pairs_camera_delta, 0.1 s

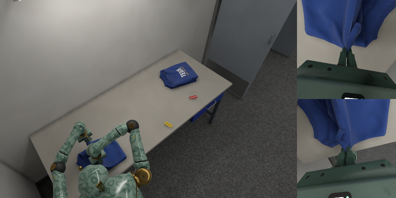R -348 463 1430, 4 63 77, 79 -49 36, 5. L -482 333 1544, 2 63 77, -79 49 -38, 5. Base. Camera 2342, -3 -63 -77

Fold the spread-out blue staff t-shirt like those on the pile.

R: position x=+1 y=-1 z=+0 rotation rx=+0.1 ry=+0.0 rz=+0.0 grip=-5 | L: position x=+1 y=-2 z=+0 rotation rx=+0.0 ry=+0.0 rz=+0.0 grip=-5 | base forward=+0 left=+1 turn_left=+0.0
